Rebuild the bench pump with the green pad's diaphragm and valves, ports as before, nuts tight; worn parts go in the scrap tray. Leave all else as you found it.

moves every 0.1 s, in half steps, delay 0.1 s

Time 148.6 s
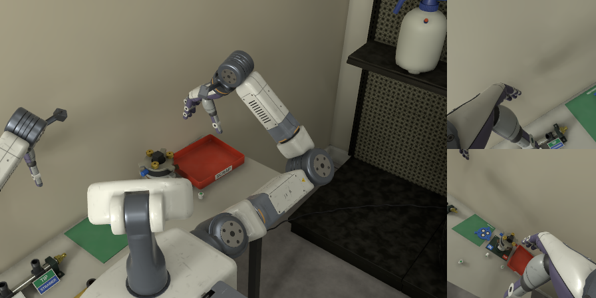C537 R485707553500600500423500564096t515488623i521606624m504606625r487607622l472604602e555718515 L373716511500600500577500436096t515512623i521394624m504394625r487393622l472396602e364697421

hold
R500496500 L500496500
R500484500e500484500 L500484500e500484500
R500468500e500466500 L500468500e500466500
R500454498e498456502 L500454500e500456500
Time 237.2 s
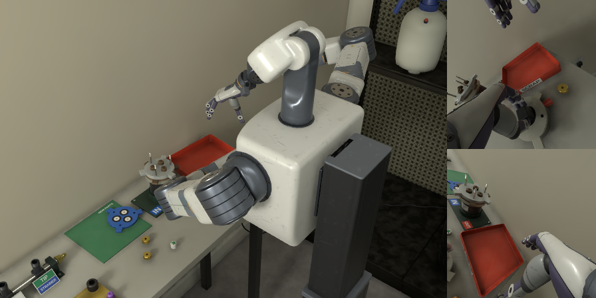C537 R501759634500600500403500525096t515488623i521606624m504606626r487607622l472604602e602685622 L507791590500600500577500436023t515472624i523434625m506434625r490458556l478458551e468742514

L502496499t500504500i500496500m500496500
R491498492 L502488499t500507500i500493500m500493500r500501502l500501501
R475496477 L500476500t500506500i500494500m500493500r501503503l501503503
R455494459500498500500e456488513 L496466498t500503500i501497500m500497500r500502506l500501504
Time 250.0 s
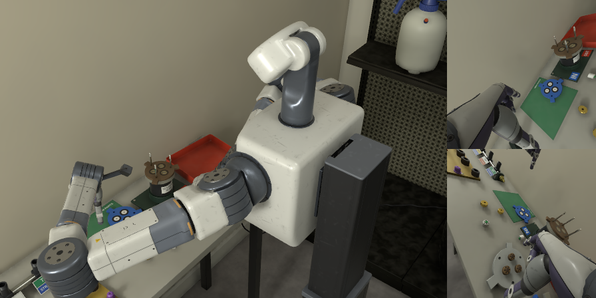C537 R483789557497600499402498520065t515493624i515602625m506543574r490540567l479539560e548713620 L409758525499600500540500408066t515509624i515400626m506457574r490460566l479461560e424701419

R487472540483530504500t500512500i500488500 L528494570496530508500t500487500i500508499
R485468544481534506500t500513500i500490500 L531494576499534508500t500488500i500509499
R483466545482534507500t500514500i500489500e533486511 L531494576499536508500t500487500i500513500
R485468544485534507500t500513500i500489500e530486511 L529492575499536508500t500487500i500513500
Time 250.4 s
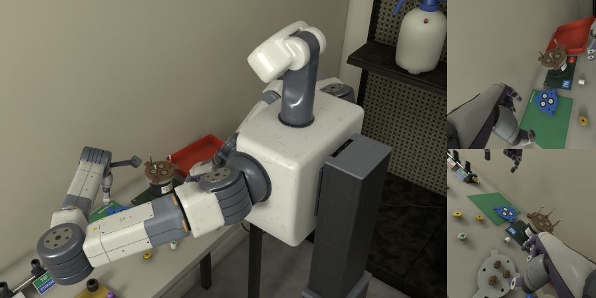C537 R480783565492599487409498542038t515512625i515586626m506543574r490540567l479539560e555711622 L415757540494600499518500402042t515492624i515414625m506457574r490460566l479461560e420704432

R485468544484534509500t500510500i500489500e529490507 L531492576499536508500t500489500i500512500
R485468544485534510500i500488500 L532494575499534508500t500491500i500510500
R487468543486534512500t500502500i500494500 L532494575501534507500t500492500i500505500
R485468541486534512500t501499500i500497500 L531494576502534509500t500498500i500504500e497500574
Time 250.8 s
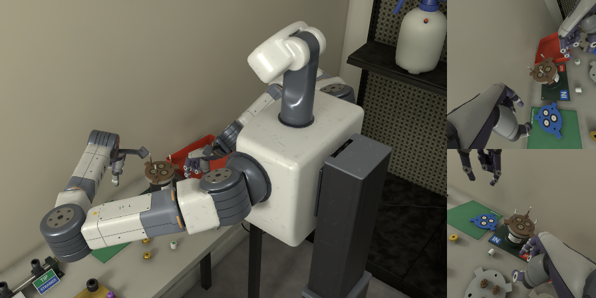C537 R476776574481596479423499564019t515524625i515572626m507543574r490540567l479539560e562709624 L421756556487599501491499400021t515479624i515429625m506457574r490460566l479461560e417706448

R487468540488534513500t501506499i501493499r500500499 L529494575502534509500t500497500e500496574
R485470541488534513500t500500499i500498500 L529492575504534507500t501494498i501509498m500499499r500500499l500500499e504498576
R487472543489534515500t501509498i501490498m500500499r500500498l500500499 L531494573504536507500t500498500i500501500m500499500r500499500l500499500e508502574
R485472544490534513500t499499500i499501500m499500500r499500500l500501500 L529494575505536509500t501491498i501509498m500500499r500499499l500499499e511500572
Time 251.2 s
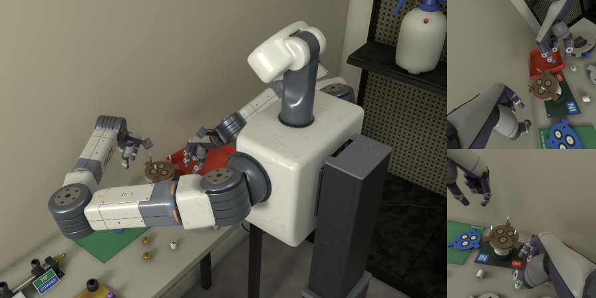C537 R472769583467591477442500581014t515526624i516568625m507543574r490540566l479539559e567708625 L428754573482598506466500406012t516473624i516435624m506457573r490460565l478461559e417706464

R484478543492532515500m500500501r500500501l500500501 L529494575505534509500t499503501i499497501m500500501r500500501l500500501
R477496532493528514500t499496501r500500501l500500501 L528500570505532506500t499503501
R473514520495522512500 L526510565505530506500
R472524508498512507500 L518528545504522505500
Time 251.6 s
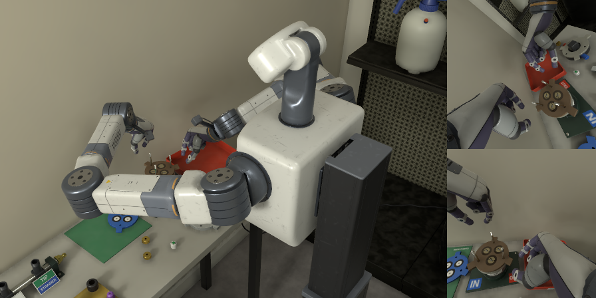C537 R468766591453586480462500592015t515526624i515568625m507543575r490540566l479539560e568710624 L434754589480597514443500418014t515474624i515433625m506456574r490460566l478461560e420706481

R480528498e476514494 L511544525503512503500i500499500
R489516496500502500500 L503552510501506502500
L501552502
L500542500
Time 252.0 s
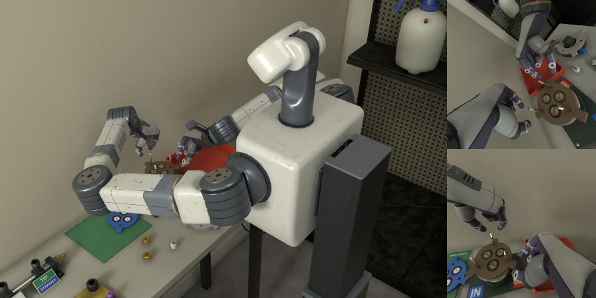C537 R464770591450585482465500594015t515525624i515568625m507543575r490540566l479539560e564714623 L436763594479596517436500423016t515475625i515432625m506456574r490460566l478461560e424711488

L502530499
L500516500
hold
hold
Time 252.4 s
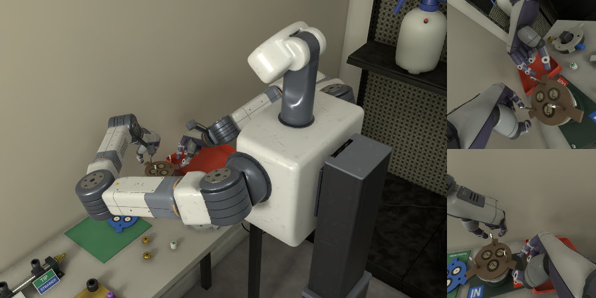C537 R464770591450585482465500594015t515525624i515568625m507543575r490540566l479539560e564714623 L436769594479596517436500423016t515475625i515432625m506456574r490460566l478461560e425715488

hold
hold
L500500500
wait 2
R496508498 L500510500
R492514496 L500518500
R490518495 L500522500
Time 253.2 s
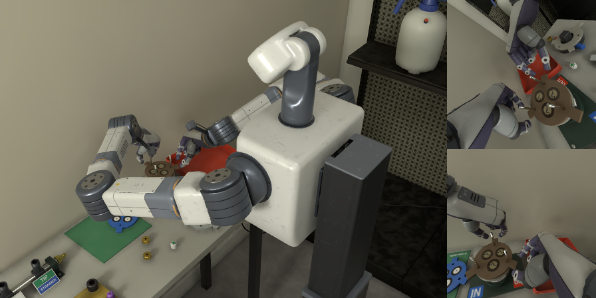C537 R463771591450585482465500594015t515525624i515568625m507543575r490540566l479539560e563714623 L436770594479596517436500423016t515475625i515432625m506456574r490460566l478461560e426715488

R490518495 L500522500
R492518496 L500522500
R493514498 L500518500e503504500
R496508498 L500510500e500498500
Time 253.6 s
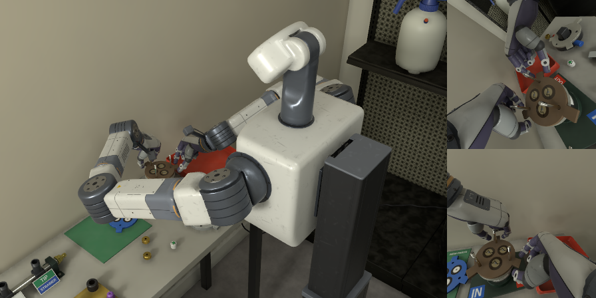C537 R461775590450585482465500594015t515525624i515568625m507543575r490540566l479539560e561717622 L436775594479596517436500423016t515475625i515432625m506456574r490460566l478461560e427718488

hold
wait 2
Rt500505500i500495500 Lt500494500i500505500
hold
Rt500505500i500495500 Lt500494500i500505500
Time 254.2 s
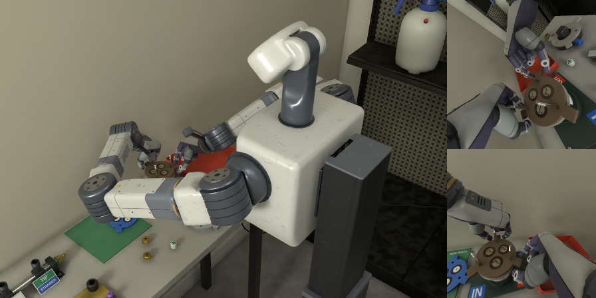C537 R461775590450585482465500594014t515526624i515567625m507543575r490540566l479539560e561717621 L436775594479596517436500423014t515474625i515433625m506456574r490460566l478461560e427717488

Rt500504500i500495500 Lt500494500i500505500
Rt500504500i500495500 Lt500495500i500505500
Rt501500500i500499500 Lt500496499i500504499
Rt501508498i502492497m500500498r500500499l500500499 Lt501489496i502511496m500500498r500500498l501500498
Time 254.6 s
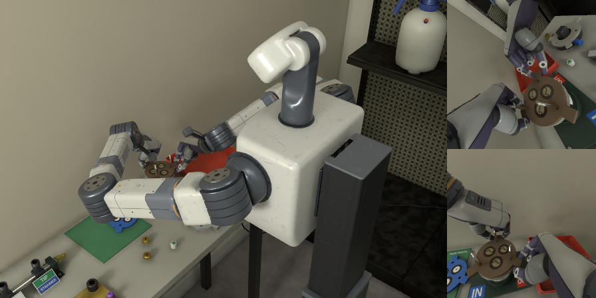C537 R461775590450585482465500594007t515531625i515562626m507543575r490540566l479539560e561717621 L436775594479596517436500423006t515468625i515437626m506456574r490460566l478461560e427717488

Rt502516495i503484494m500500497r500500497l501500497 Lt502481493i503519493m500500497r500500497
Rt502521492i504480492m500500497 Lt502478492i503520492m500500497r500500497l501499497
Rm500500497r500500497l501500497 Lt502478492i503521492m500500497r500500497
Rt502521492i503480492m500500497r500500497l501500497 Lm500500497r500500497l501500497
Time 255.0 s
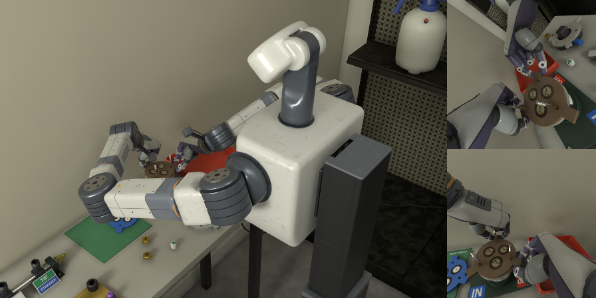C537 R461775590450585482465500594005t515532624i517560625m507543572r490540564l479539557e561717621 L436775594479596517436500423004t515467624i515439625m506456572r490460564l479461558e427717488

Rt501520493m500500497r500500497 Lm500500497r500500497l500500498
Rm500500497r500500497l500500498 Li504520492m500500497r500500497l500500498
Rt501520493m500500497r500500497l500500498 Lm500500497r500499497l500500498
hold
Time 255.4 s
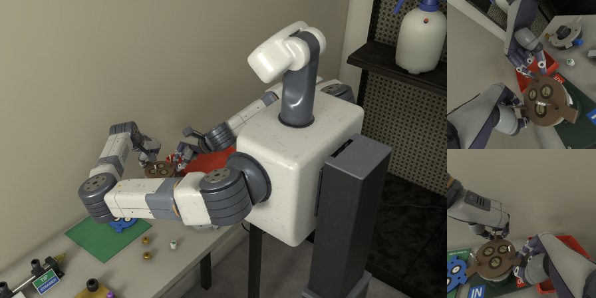C537 R461775590450585482466500594004t516533624i519560625m507543568r490540560l479539554e561717621 L436775594479596517436500423004t515467624i515440625m506456568r490460560l479460555e427717488

Ri500480492m500500497r500501498l500501498 L501498502m500500497r500499498l500499498
R500496500497500503500 L501492502497500500500
R500494500497500505500 L501486502496500501500m500500497r499499498l500499498
R501492502497500505500t503520493m500501498r499501499l500501499 L500484500496500501500
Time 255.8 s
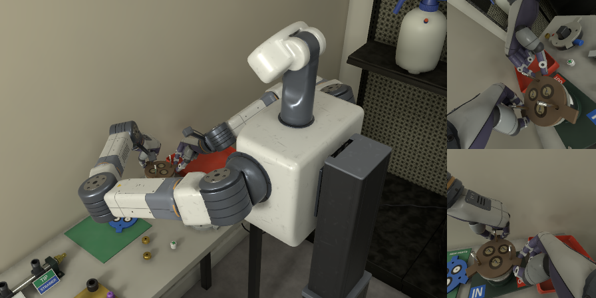C537 R461775590450584481466500594004t516532624i516560625m507544565r491540558l479540552e561717621 L436775594479596517436499423004t515467624i517439625m506456565r490459557l479460552e427717489

R501492502495498504500 L502488499
R501494502495498504500 Lt503478492m500499499r500498499l500499499
R501494502497500505500m500501499r500501499l500501499 L500500500
R501494502497500505500
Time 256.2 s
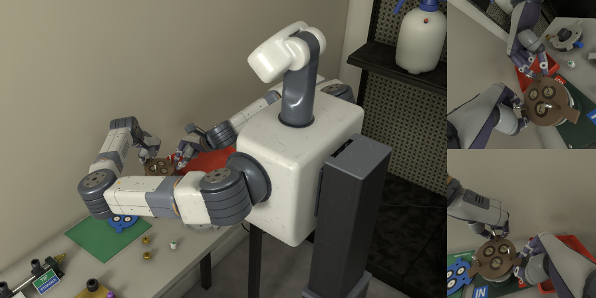C537 R461774590447582478465502594005t516532624i516560625m507545563r490541557l478541551e563717622 L436772594479597515436498423004t515467624i517439625m506456563r490458556l478459551e426715489

hold
R501498502498502501500
hold
R500500500
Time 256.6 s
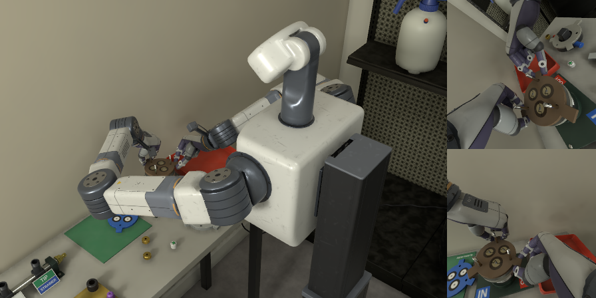C537 R461773590445580477465503594005t516532624i516560625m507545562r490542556l478542551e565717622 L436772594479597515436498423005t516467624i517439625m506455562r490457555l478458551e426715489

hold
R500494500 L500494500
R500484500 L500484500
R500478500e500484506 L500476500
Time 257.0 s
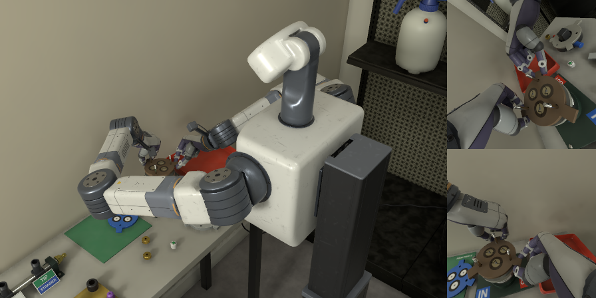C537 R461772590445580477466503594005t516532624i516560625m507545562r490542556l478542551e565717622 L436772594479597515436498423005t516467624i517439625m506455562r490457555l478458551e426715489

R500476500e500484506 L502474499
R500474500e500484506 L500474500
R500474500 L500474500
R500474500 L500474500498502501500
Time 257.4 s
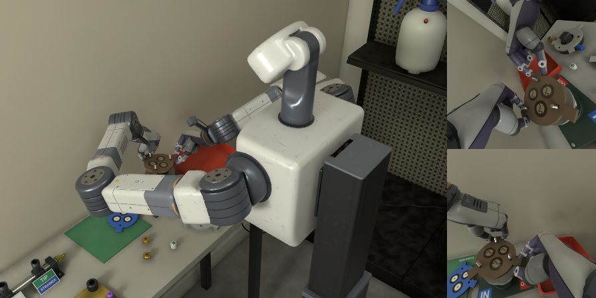C537 R461767590444580477466503594005t516532624i516560625m507545562r490542556l478542551e565714623 L436767594479597515436498423005t516467624i517439625m506455562r490457555l478458551e425713489

R500474500 L500474500
R500470500 L500470500
R500462500 L500462500
R500458500 L500458500
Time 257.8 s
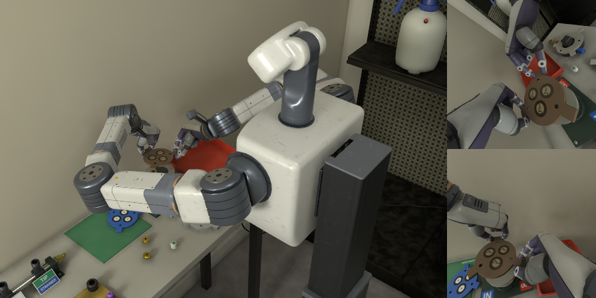C537 R461761590444580477466503594005t516532624i516560625m507545562r490542556l478542551e565711624 L436761594478597514436497423005t516467624i517439625m506455562r490457555l478458551e425710489

R500462500e497476505 L500462500
R500474500 L500472500
R500488500
hold
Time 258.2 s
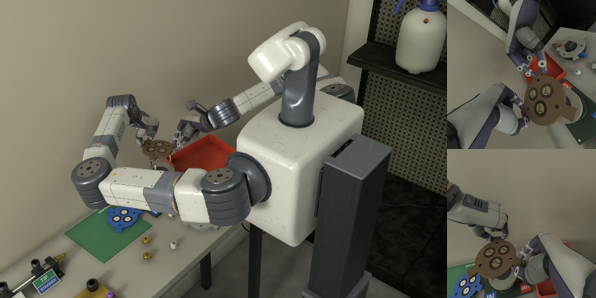C537 R461753590444580477466503594005t516532624i516560625m507545562r490542556l478542551e565707625 L436753594478597514436497423005t516467624i517439625m506455562r490457555l478458551e424706489

hold
L500500500t502484494i501516494
L500498500t501494498i500505498
R500500500 L500496500t500501500i500499500
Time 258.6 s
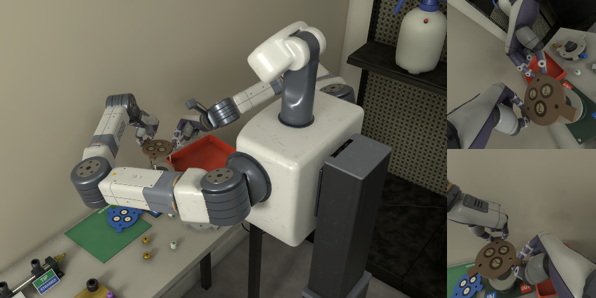C537 R461753590444580477466503594005t516532624i516560625m507545562r490542556l478542551e565707625 L436753594478597514436497423005t516467624i517439625m506455562r490457555l478458551e424706489

R500498500 L500494500t500503500i501497500
L500484500t500505500i501496500
R500496500 L499470498500498500500t500512500i500489500m500501505r500502504l500502504e495480497
L497460490499494498500t499509500i498491500m500502507l500501503e491472492
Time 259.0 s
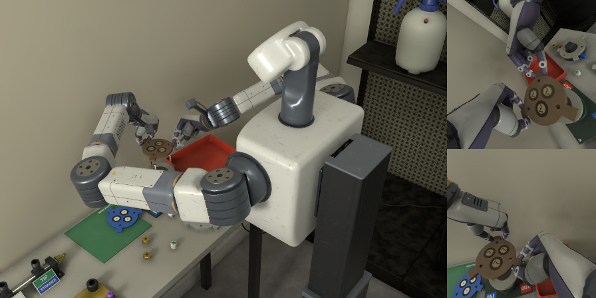C537 R461753590444580477466503594005t516532624i516560625m507545562r490542556l478542551e565707625 L436751594478597514436497423010t516470624i517436625m506455562r490457555l478458551e424705489

R500494500t501520493r500501500 L492462478497490497500i498495500m500501508r500502507l501502505
R500480500 L484474456499480496500m500500506r500500504l501501502
R500460500 L475494437498470494500m500500505r500500503l500500502
R503442503500498500500 L469510427496466493500m500500502r500500502l500500502
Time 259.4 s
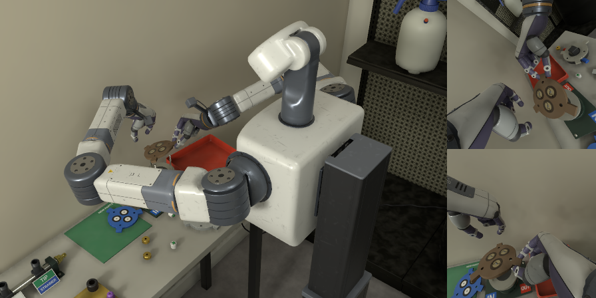C537 R462751591445580477466503594005t515533624i516560625m507545562r490543556l478542551e565706625 L434744589479597512442497418022t515479624i515427626m506456571r490459562l478461556e421701484

R509436511 L468518422496464493500m500500502r500500502
R530450535500494503500e560460509 L470520421498464491500r500500502
R553472560500490503500 L470518421498464491500r500500502l501500502
R568500574500488503500 L470518421498462491500e494498419
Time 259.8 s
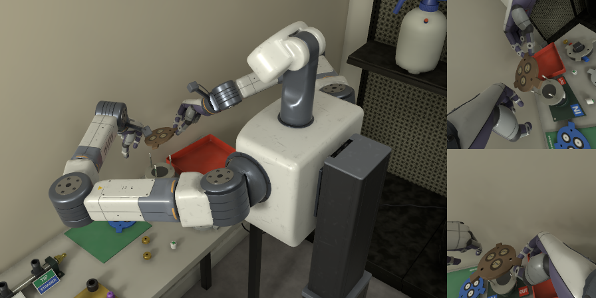C537 R464739594445580476464503593005t515533624i516560625m507545562r490543556l478542551e570699627 L427747572482598505466498406022t515479624i515427626m506457574r490459564l478461557e417702467

R569528575500488503500 L471518422498464491500r500501501e498496420
R560556570500486503500 L467520421498464491500
R548574556501486504500 L467520421499464490500
R541586549501488504500 L465520422501462492500
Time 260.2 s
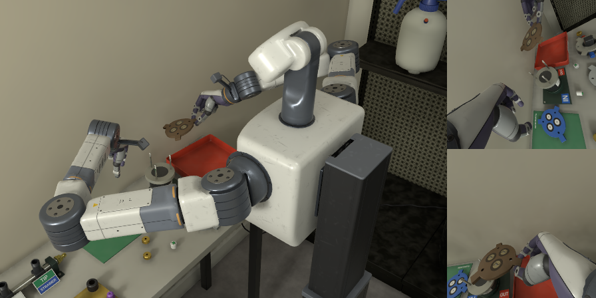C537 R478744609446579471455502589005t515533624i516560625m507545562r490543556l478542550e595697624 L421751555488599500493499400022t515479624i515427626m506457574r490460566l479461559e416702449

R539592546500488503500 L467520421501462492500
R536592543500488503500 L468518419501464492500
R535590538500488503500 L468518422502464493500
R527584529500492503500 L472518430502468493500
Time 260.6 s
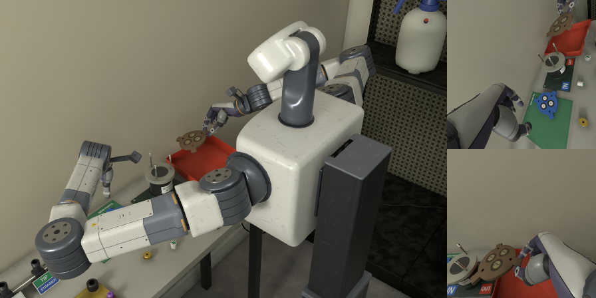C537 R487763619447577466446500584005t515533624i516560625m507545562r490543556l478542551e604700620 L414755537495600498521499402022t515479624i515427626m506457574r490460566l479461559e420702432

R519576523498494501500 L475516440502474493500
R509566513500496500500 L482510457502480496500
R504558507e486528499 L488508471502486499500
R500552500503500497500e484526500 L496504485
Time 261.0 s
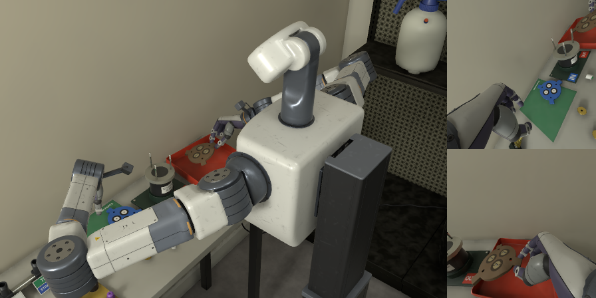C537 R491780624448577463442500581005t515533624i516560625m507545562r490543556l478542550e604706619 L409758525500600500540500408022t515479624i515427626m506457574r490460566l479461559e424701420

R500542500505500493500t503520493
R499532498506502492500
R497522500508502491500
R497518497508500488500
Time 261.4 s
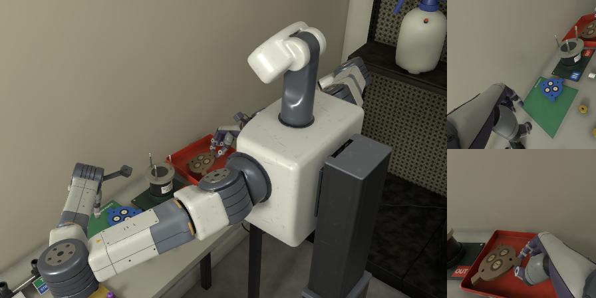C537 R491789624451580465442500581005t515533624i516560625m507545562r490543556l478542550e601710620 L408759523500600500543500410022t515479624i515427626m506457574r490460566l479461559e425701418

R499518498508500488500
R497520500508500488500
R499522498508500488500
R499520498508500488500
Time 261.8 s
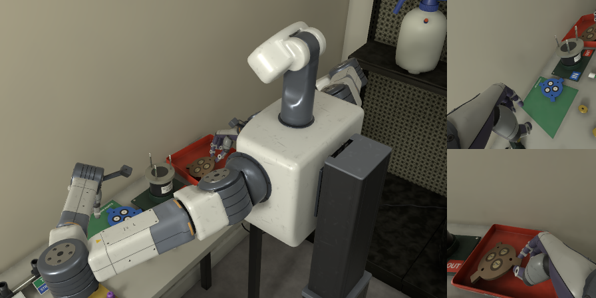C537 R491794624458586470442500582005t515533624i516560625m507545562r490543556l478542550e597711621 L408759523500600500543500410022t515479624i515427626m506457574r490460566l479461559e425701418

R499518498508500488500
R496518498508500491500
R499516498506500492500
hold
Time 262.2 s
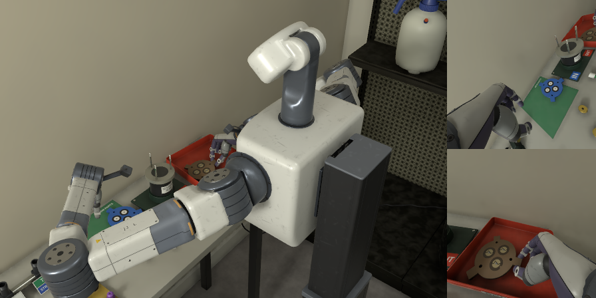C537 R491798624465590475442500582005t515533624i516560625m507545562r490543556l478542551e593713621 L408759523500600500543500410022t515479624i515427626m506457574r490460566l479461559e425701418

R500502500
hold
hold
Lt504498500i500497500m500500501
Lt529484498i500484500m499499515r500500505l500500501
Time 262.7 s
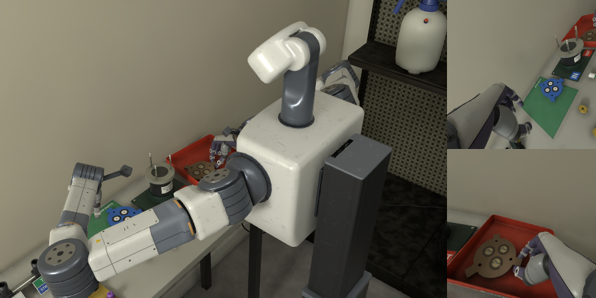C537 R491799624467591477442500581005t515533624i516560625m507545562r490543556l478542550e592713621 L408759523500600500543500410022t515479624i515427626m506457574r490460566l479461559e425701418

Lt548463485i502456491m497470546r498491535l500501514
Lt547445468i508444480m497417543r493448554l492480540
Lt519438457i509450473m499399513r492404530l483438538
Lt492449461i508475483m501426485r494412500l478422512
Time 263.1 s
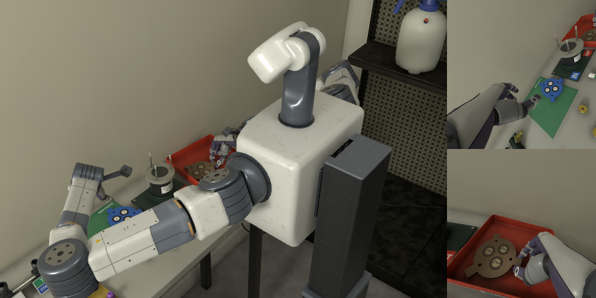C537 R491799624467591477442500581005t515533624i516560625m507545562r490543556l478542550e592713621 L408759523500600500543500410031t570436604i520376613m503402627r486433617l477453590e425701418

Lt484471479i505491492r499451482l487442490
Lt491491494i501502502m500494495r501487490l498482491
Lt497507507i494522518m499520512r501506504l501497497
Lt495522513i490555527m499568515r503545516l503519509
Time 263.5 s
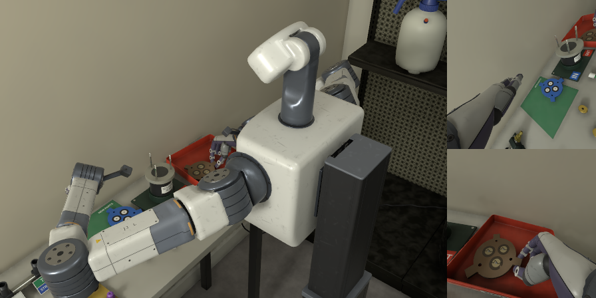C537 R491799624467591476442500581005t515533624i516560625m507545562r490543556l478542551e592713621 L408759523500600500543500410025t558397575i526362603m504353609r483362605l460386593e425701418

Lt485535512i493579520m501596482r505586496l511558504
Lt473543502i498567506m503575455r506584459l516573477
Lt471538493m502534457r505548451l513552462
Lt480525494i501514497l508518467
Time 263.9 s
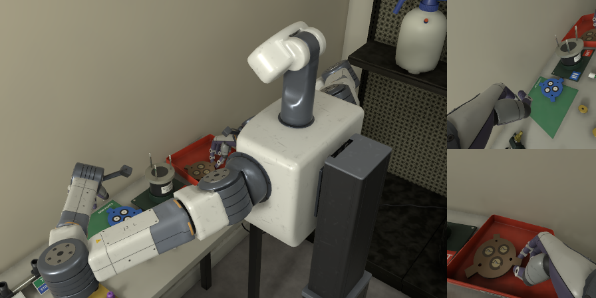C537 R491799624467591477442500581005t515533624i516560625m507545562r490543556l478542550e592713621 L408759523500600500543500410000t537437586i517443627m505454588r489457588l472455586e425701418

Lt491510497i500505498m500502493r501502491l504502487
Lt497502498i500503499m500500495r500500494l502500494
Rt502510497i502490497 Lt498502498i500502499l500500496
R500498500t501500500i500499500 Li500501500l500499496
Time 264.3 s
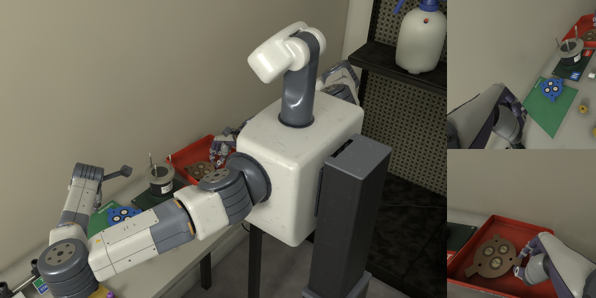C537 R491799624467591477442500581005t515533624i516560625m507545562r490543556l478542550e592713621 L408759523500600500543500410000t523454581i517451625m506456575r490460568l478462562e425701418

Rt500498500i500502500 Lr500500499
R500498500t499496500i499504500 Lt499500500
R500490500t499493500i499507500m500500502r500499502l500499501
R500478500i499507500m500497504r500499504l501498505
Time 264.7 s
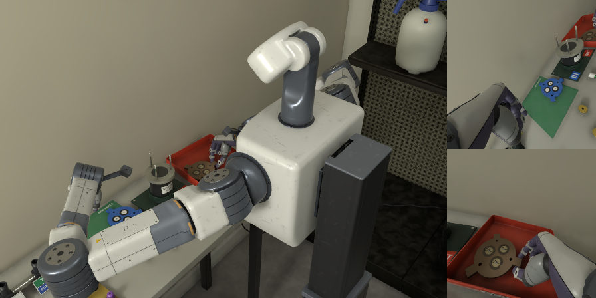C537 R491799624467591477442500581011t515529624i516564625m507545562r490543556l478542551e592713621 L408759523500600500543500410000t521456580i517453624m506456574r490460566l478461559e425701418

R500466500i500504500m500498507l500499504
R500460500t500499500m500498508r500499506l501498504
R503462497m500500506r500499505l500499504
R506472495m500500502r500499505l501499504e510478502
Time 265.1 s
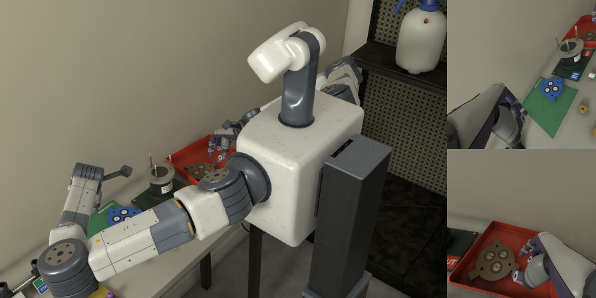C537 R491791624467591477442500582017t515524624i515569626m507543571r490541562l479539556e594710622 L408759523500600500543500410000t521456580i517453624m506456574r490460566l478461559e425701418

R506484495m499500502r500500502
R503494497m499501502r500500501
Rr500500501l500500501
hold
hold
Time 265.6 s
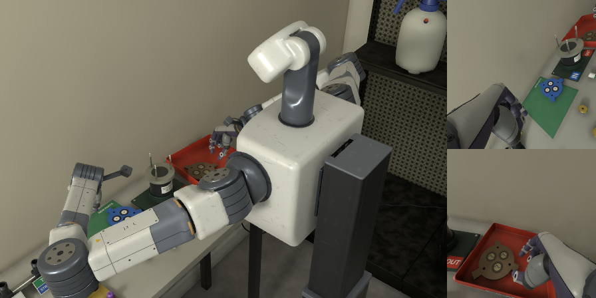C537 R492788623467591477442500581017t515524624i516569626m506543574r490541566l479539559e596707622 L408759523500600500543500410000t521456580i517453624m506456574r490460566l478461559e425701418

Rt500499500i499502500
Rt500492502i499511502
Rt500479502i499523501
Rt500470499i500530498
Rt501473497i501524496
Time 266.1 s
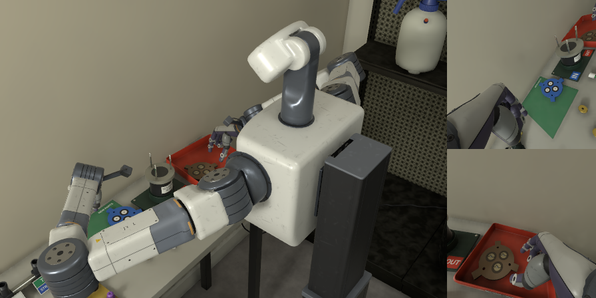C537 R492788623467591477442500581040t514510626i514587627m506544574r490541566l479539560e596707622 L408759523500600500543500410000t521456580i517453624m506456574r490460566l478461559e425701418

Rt501483497
hold
hold
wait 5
R495496478503500497500t500505501i500490502 L505502503500508500500
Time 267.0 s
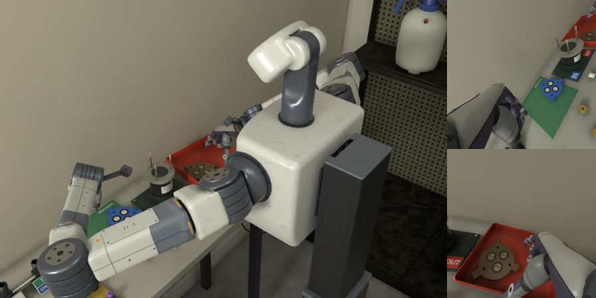C537 R492788623467591476442500581072t515488623i515605623m506544574r490541566l479539560e596707622 L408759523500600500543500410000t521456580i517453624m506456574r490460566l478461559e425701418

R490494454505500493500t500511501i500482497 L512506505500516500500
R483492425507498489500t500514501i500483496 L522512507500526500500
R478490406510498487500t500512498i500486486 L529516509500532500500
R476488394511498485500t500511492i501488486e434526506 L532518513502536499500
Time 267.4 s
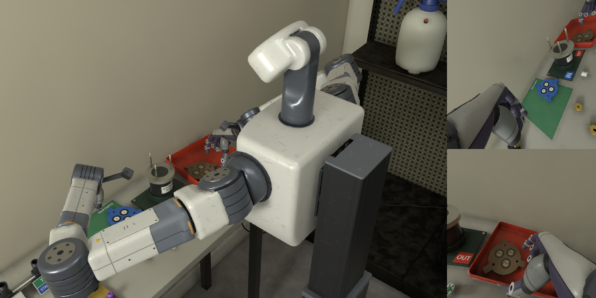C537 R490787614471593479442500581052t515498624i516588622m506544574r490541566l479539560e593709622 L411760524500600500532500405000t521456580i517453624m506456574r490460566l478461559e425701419

R477490396511498485500t500513483i501490489e420526505 L532518513502536499500
R476490394511496485500t500510485i501490496 L533520514502536499500e493502514
R476490394510496484500t500511490i500494499 L536520514503538500500
R476488397510498484500t501510497i500495500 L539520515503538500500
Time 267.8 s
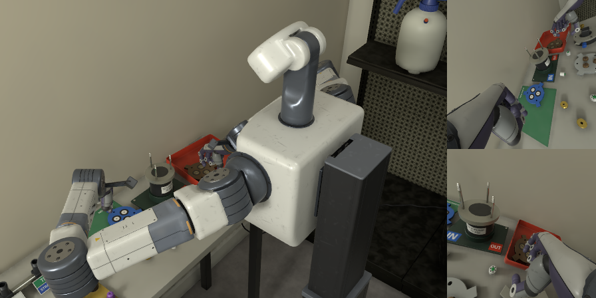C537 R486785592481597487440499580029t516515610i517574608m506544574r490541566l479539560e576715623 L418764527500600501506501400000t521456580i517453624m506456574r490460566l478461559e424702421

R476488397511498485500t500502500e383538471 L539520515504536499500
R477490396511498485500t500502499i501494498m500500498r500500498l500501499e379536459 L541522515507536499500
R477496399511498485500t500501499i500499500m501500500r500499500l500501500e384536449 L543524513509536498500
R480508415510498487500t501504499m500500501e404534445 L544524515510536497500
